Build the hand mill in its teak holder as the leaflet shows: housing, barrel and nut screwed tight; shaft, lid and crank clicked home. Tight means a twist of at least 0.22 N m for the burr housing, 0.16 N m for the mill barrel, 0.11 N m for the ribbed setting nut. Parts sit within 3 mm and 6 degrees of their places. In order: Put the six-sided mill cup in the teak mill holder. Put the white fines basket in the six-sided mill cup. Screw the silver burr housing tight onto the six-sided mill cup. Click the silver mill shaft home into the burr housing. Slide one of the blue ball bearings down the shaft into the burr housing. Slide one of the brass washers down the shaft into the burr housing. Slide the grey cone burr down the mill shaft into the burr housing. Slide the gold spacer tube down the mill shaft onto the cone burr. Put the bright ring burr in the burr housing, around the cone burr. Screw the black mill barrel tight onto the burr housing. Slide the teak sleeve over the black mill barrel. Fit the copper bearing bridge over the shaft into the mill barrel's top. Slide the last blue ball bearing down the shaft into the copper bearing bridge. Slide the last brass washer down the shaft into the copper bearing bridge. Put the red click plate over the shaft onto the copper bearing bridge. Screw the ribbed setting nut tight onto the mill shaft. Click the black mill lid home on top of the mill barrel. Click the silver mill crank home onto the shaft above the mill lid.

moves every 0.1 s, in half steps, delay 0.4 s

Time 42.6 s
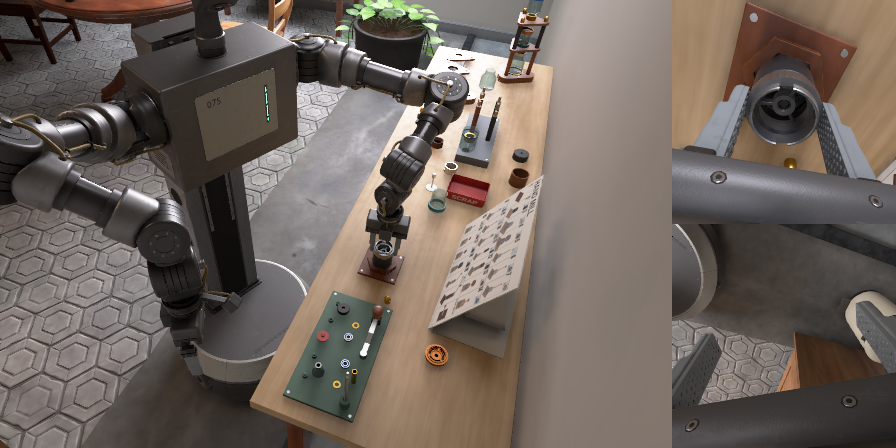C545 R440709370500600500516500401110e391602374 L542750470500600501590501455055e574654513

L501500499499630499500
L501500499499632499500
L501500499499632499500
L501500499500632500500e497480489
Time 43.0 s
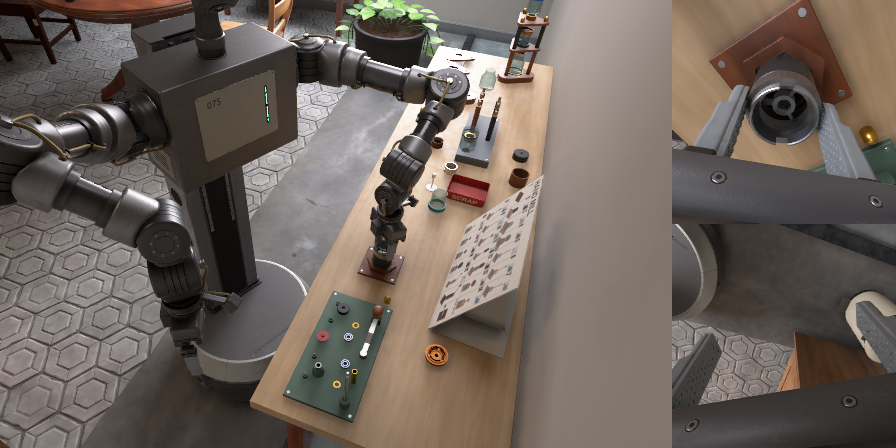C545 R440709370500600500517500401110e390602374 L542750470499600500522501402055e574651512

L500500497499632501500
L500500497499632501500
L500500497497630500500e494480489
L500500497497630500500
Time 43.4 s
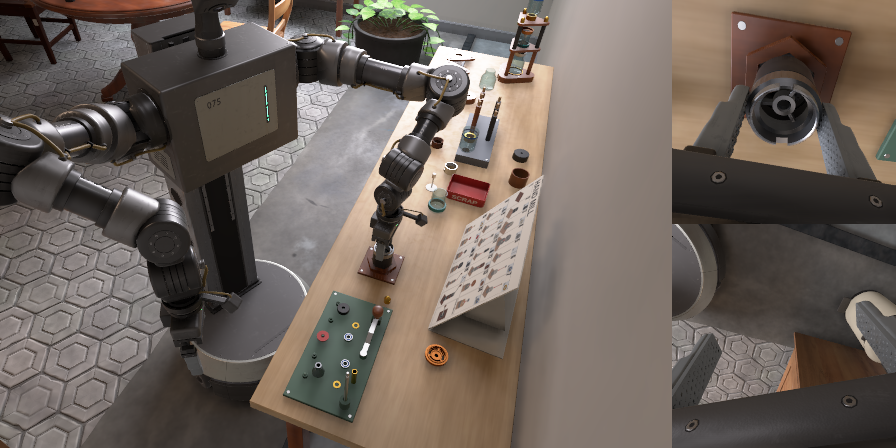C545 R440709370500600500517500401110e391602374 L542750470500600500438500422055e573648510

L500500497499630499500e501502501
L499500499500632500500
L500500500500630500500
L500500500499632501500e501502504
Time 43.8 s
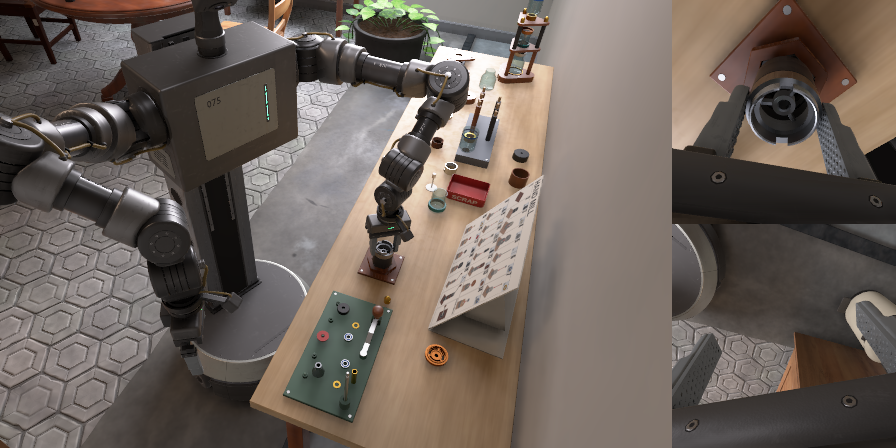C545 R440709370500600500517500401110e391601373 L542751470500600500400500498055e572644508

L500500500499632501500
L500500500500630500500
L500500500500632500500
L500498500499618499500
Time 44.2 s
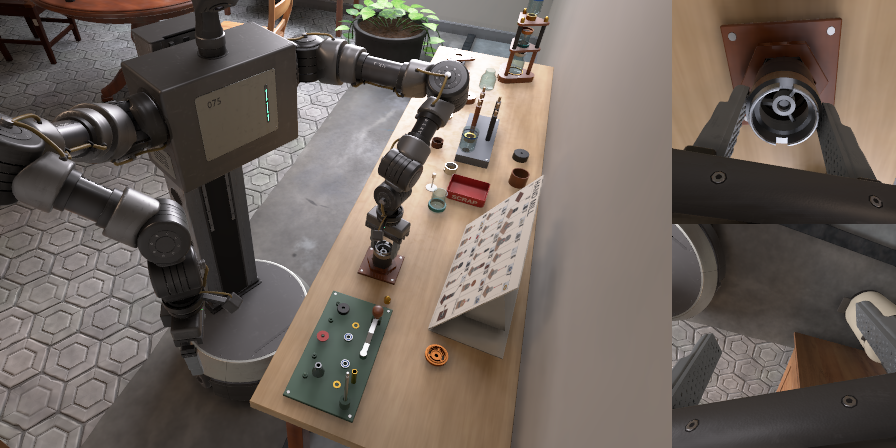C545 R440709370500600500516500401110e390602374 L541751470500600500436500577055e572645508

L500498500500594500500
L500498500500562500500
L500498500500530500500
hold
